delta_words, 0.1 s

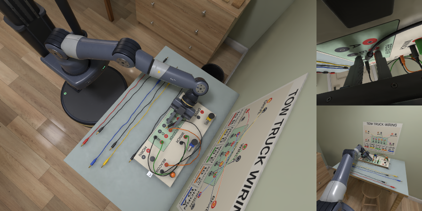R 121 790 166, -47 62 -62, 80 1 -60, 25. Base. Camera 831, 7 95 31, 100 -7 0

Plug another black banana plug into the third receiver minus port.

R down 1 tipaway 0 close 25 B500500500
